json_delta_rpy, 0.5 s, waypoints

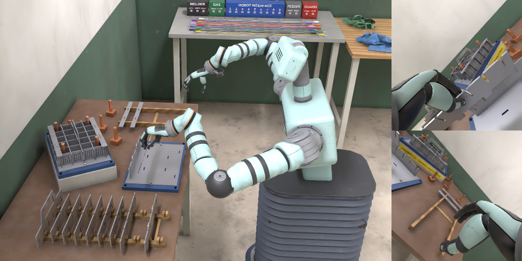R 496 -320 168, 14 0 -99, 99 0 14, 52, tips 13 7 105, 18 72 105, 3 72 105. L 640 115 148, 40 1 -91, -91 -3 -40, 0, tips 12 -33 104, 18 -44 105, 3 -45 105. Base. Camera 353 1553 1105, 6 -85 -52, -100 -8 0

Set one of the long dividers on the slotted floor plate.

{"right": {"position": {"x": -0.1, "y": -0.6, "z": -0.2}, "thumb": {"thumb_x": 0.1, "thumb_y": 0.0, "thumb_z": 0.0}, "index": {"index_x": 0.0, "index_y": 0.1, "index_z": 0.0}, "middle": {"middle_x": 0.0, "middle_y": -0.2, "middle_z": 0.0}}, "left": {"position": {"x": 4.4, "y": -76.7, "z": -41.6}, "rotation": {"roll": 0.2, "pitch": -4.7, "yaw": -0.7}, "thumb": {"thumb_x": 1.3, "thumb_y": -11.9, "thumb_z": -4.5}, "index": {"index_x": -0.8, "index_y": 8.6, "index_z": -3.6}, "middle": {"middle_x": 0.3, "middle_y": 3.9, "middle_z": -1.9}}, "base": {"forward": 0.0, "left": 0.2, "turn_left": 0.0}}
